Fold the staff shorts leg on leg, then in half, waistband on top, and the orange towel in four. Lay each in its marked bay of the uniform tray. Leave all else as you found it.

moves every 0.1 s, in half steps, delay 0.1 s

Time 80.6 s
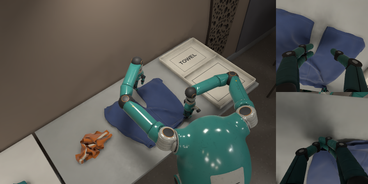C550 R564885516503600496429500430000t500498645i512498644m488508649e631832546 L482861569500600500564500577045t500532646i512470647m488469647e465815497

R467500487500490500500 B502497476
R467500489500492500500 B502497476
R469500490500492500500 B502498477
R468500488501490502500 B502498478
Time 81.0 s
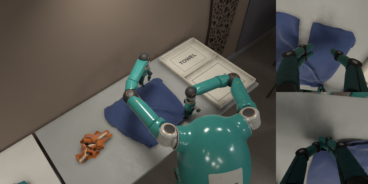C550 R564885516503600496429500430000t500498645i512498644m488508649e632832543 L493861577500600500570500572045t500532646i512470647m488469647e471815506

R468500488501490502500 B502497478
R471500488500492500500 B502497479
R474502491500492500500 B501498479
R474502491500492500500 B501498480
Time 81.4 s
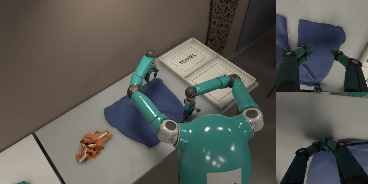C550 R564885516503600496429500430000t500498645i512498644m488508649e632832540 L504861583500600500574500567045t500532646i512470647m488469647e477815514

R474500491500492500500 B502498481
R476500491500492500500 B502498483
R478500493500494500500 B501498484
R479500492500494500500 B501498485
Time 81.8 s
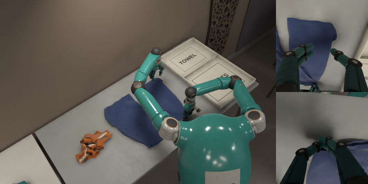C550 R564885516503600496429500430000t500498645i512498644m488508649e633832538 L513861588500600500578500563045t500532646i512470647m488469647e483815521

R481500490500494500500 B501498486
R482500495500496500500 L500500500 B501499487
R482500495500496500500 B501499488
R485500495500496500500 B501499489
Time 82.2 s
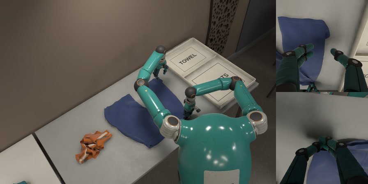C550 R563885515504600496429500430000t500498645i512498644m488508649e633832536 L521861591500600500580500559045t500532646i512470647m488469647e487815525

R488500495500496500500 B501499491
R490500495 B501499492
R492500497500498500500 B501499494
R493500498500498500500 B500499495
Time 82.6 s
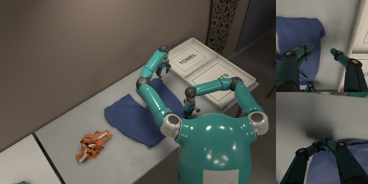C550 R564885515504600496429500430000t500498645i512498644m488508649e634832534 L524861593500600500582500558045t500532646i512470647m488469647e490815528

B500500497
hold
R497502500
Re501494502
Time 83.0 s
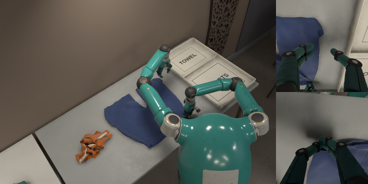C550 R563885515504600496429500430000t500498645i512498644m488508649e634832534 L525861593500600500582500557045t500532646i512470647m488469647e490815528

R500500500
hold
R500500500500498500500
hold
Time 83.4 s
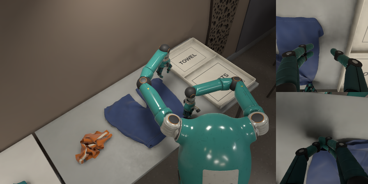C550 R563885515504600496429500430000t500498645i512498644m488508649e634831534 L525861593500600500582500557045t500532646i512470647m488469647e490815528

hold
R500500500 L494510505498496501500m500501500
L488520511497492503500t500499500i500501500
L483532515497490505500t500495499i500504499m500504499
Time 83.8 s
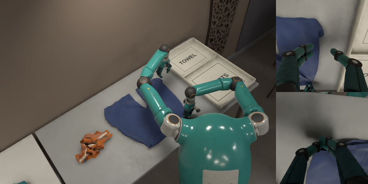C550 R563885515504600496429500429000t500498645i512498644m488508649e634831534 L524863594499600499580501560045t500532646i512470647m488469647e491816529

L482538516497488505500t500497500i500503500m500503500
L482542516497488505500t500495499i500504499m500504499
L482542516497486505500t500499500i500501500m500502500
L483544515495486504500t500497500i500502500m500502500
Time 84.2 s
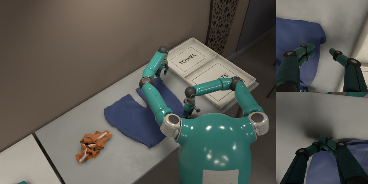C550 R563885515504600496429500429000t500498645i512498644m488508649e634831534 L519873598495600495573507568037t500527645i512473646m488473646e495819531

L485544513495486504500t500500501i500499500m500500501
L488540511497486505500i500501500
L491532508497488505500t500501500
L494524505497492503500m500501499
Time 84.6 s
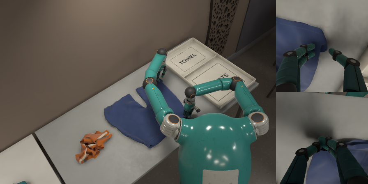C550 R563885515504600496429500429000t500498645i512498644m488508649e633831534 L517880600493599492567511574037t500527646i512474646m488473647e500823533

L495518504498494501500m500501499
L497510503
hold
hold
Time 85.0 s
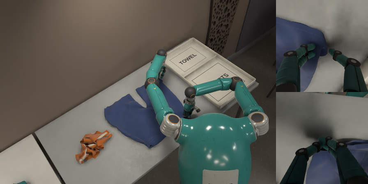C550 R563885515504600496429500429000t500498645i512498644m488508649e633831534 L517882600492599491564512576036t500527645i512474646m488474646e502825534

hold
L500504500
L500508500
L500510500
L500508500
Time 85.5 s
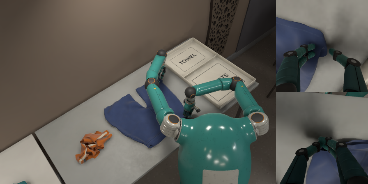C550 R563885515504600496429500429000t500498645i512498644m488508649e634831534 L517884600492599491564512576036t500527645i512474646m488474646e502825533

L500508500
L502508499
L500510500
L500508500
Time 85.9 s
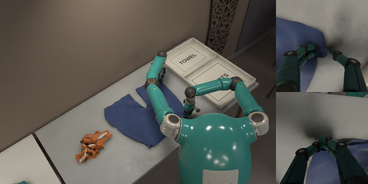C550 R563885515504600496429500429000t500498645i512498644m488508649e634831534 L516886600492599491564512576036t500527645i512474646m488474646e502826533

L500508500
L500510500
L500500500
Lm500500501
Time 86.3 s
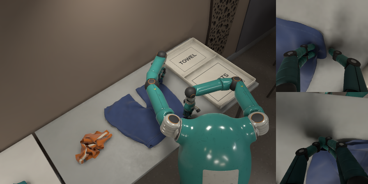C550 R563885515504600496429500429000t500498645i512498644m488508649e634831534 L517886600493599491564512576036t500527645i512474646m488474646e502826533

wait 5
L500502500
L500504500m500500499
hold
L500506500t500499500i500501500m500502499
Lt500498500
L499506498t500491498i500507499m500508499
Lt500484495i500512497m500513497
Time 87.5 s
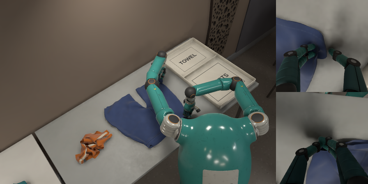C550 R563885515504600496429500429000t500498645i512498644m488508649e634831534 L517886601493599491565511576034t500526645i512475646m488475646e502826533

Lt500482494i500514496m500515496
Lt500490497i500509498m500510498
L500504500t500501502i500501501m500502501
Lt500507504i500497502m500497502
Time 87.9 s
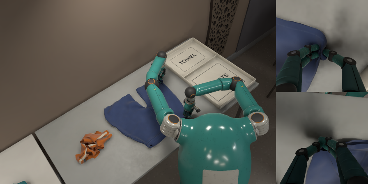C550 R563885515504600496429500429000t500498645i512498644m488508649e634831534 L516887600492599491564512576007t500510641i512486644m488486644e502827533

L500504500i500497502
L500506500
Lt500503502
Lt500504502i500498501
Li500499501m500498502
Lt500502501i500500501m500499501
Lt500498500i500503499m500502500
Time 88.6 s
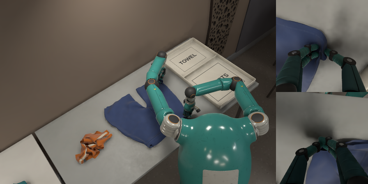C550 R563885515504600496429500429000t500498645i512498644m488508649e634831534 L517886600493599491564512576013t500514644i512484646m488485645e502827533

L500506500t500496499i500505498m500503499
Lt500496499m500503499
Lt500491497i500509498m500508498
Lt500486494i500512496m500512496
Lt500481490i500517493m500517493
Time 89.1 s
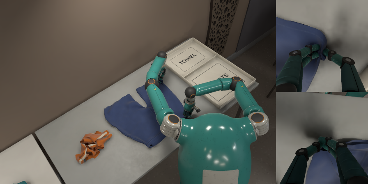C550 R563885515504600496429500429000t500498645i512498644m488508649e634831534 L517887600492599491564512576003t500508642i512489645m488488644e502827533

Lt500482490i500516493m500517493
L498506501i500516493
Lt500483491
L500506500
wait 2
R500492500501492502500 L500494500
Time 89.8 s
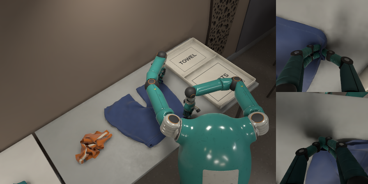C550 R563885515503600497430500429000t500498645i512498644m488508649e634831534 L517886600492599491564512576000t500507642i512490644m488489644e502827533

R500484500501484502500 L500482500498502501500m500516493
R499476498503476503500 L500468500497504503500t500483490
R499472496504470505500 L501456502497506503500m500516493
R499470496504468505500 L501452502500506503500t500482490
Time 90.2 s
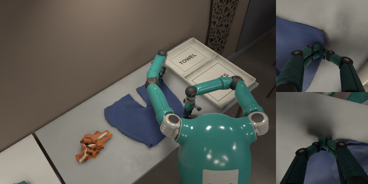C550 R563880515502600499442500418000t500498645i512498644m488508649e634828535 L517880600491599489566514574000t500507642i512491644m488489644e503823534

R497472497503468503500 L500452500500506503500
R495470494500468503500 L497452497497506503500i500516493
R493470492498468501500 L496450495497506503500
R491472492500470500500 L492450494497508503500m500517493
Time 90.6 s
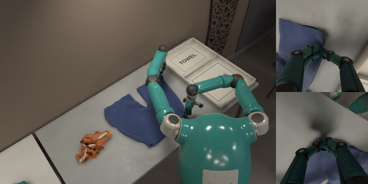C550 R562874514500600500463500407000t500498645i512498644m488508649e633824535 L516870600488599489569516570000t500506642i512491645m488489644e504818534

R488472492500470500500 L486448491497508503500
R486472491500468500500 L484450488497506503500
R488474489500468500500 L484452488497506503500
R487476488500468500500 L484454488500508503500i500517492
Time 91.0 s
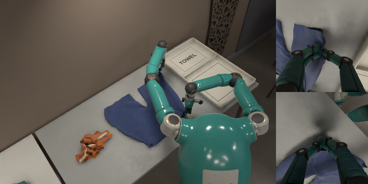C550 R559868512500600500486500401000t500498645i512498644m488508649e630821534 L513859597486598487573519566000t500507642i512491645m488490645e502812533

R485476489500468500500 L482454486504508502500
R482478486500468500500 L478456482507508499500
R481478485500470500500 L476456479509508498500m500517492
R478480484500470500500e478466493 L473458478509508498500e449468470
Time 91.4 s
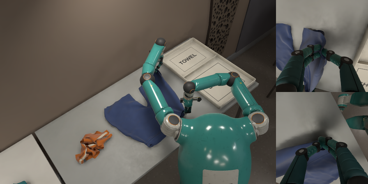C550 R555862509500600500513500401000t500498645i512498644m488508649e625818533 L508848593485599494577515562000t500507642i512491645m488490645e493808529

R478482484500472500500e479456492 L473462478510508499500
R482484486500476500500e479470492 L473468478509506498500t500481489
R484488488500480500500e481488493 L476474481506504498500
R486492491500484500500e485494495 L482480486504504499500
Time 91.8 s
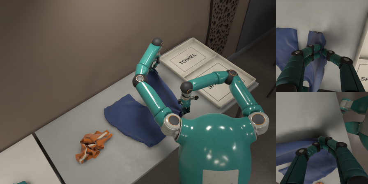C550 R551859506500600500529500404000t500498645i512498644m488508649e620812531 L503842589486599500580511560000t500507642i512491645m488490645e483803522

R492494494500488500500 L489486491503504500500
L493494495
R499498498
hold
